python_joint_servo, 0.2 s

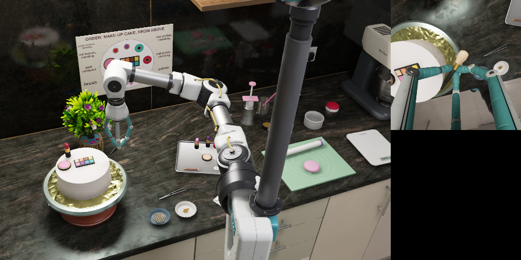R joints 72 87 -58 90 -91 104 29, 413 -544 1214, 0 0 -100, -90 44 0, 7, tips 0 -15 200, 6 4 200, -6 4 200. Torso joints 533. Base. Camera 244 844 2395, -7 -78 -62, -100 5 5
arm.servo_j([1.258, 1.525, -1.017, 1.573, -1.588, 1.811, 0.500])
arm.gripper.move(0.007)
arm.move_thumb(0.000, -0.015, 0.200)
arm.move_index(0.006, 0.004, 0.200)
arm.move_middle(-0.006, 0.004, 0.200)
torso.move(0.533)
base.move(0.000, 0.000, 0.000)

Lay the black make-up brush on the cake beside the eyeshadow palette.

arm.servo_j([1.325, 1.386, -1.037, 1.512, -1.638, 1.858, 0.770])
arm.gripper.move(0.000)
arm.move_thumb(0.000, -0.009, 0.198)
arm.move_index(0.001, 0.000, 0.197)
arm.move_middle(-0.001, 0.000, 0.197)
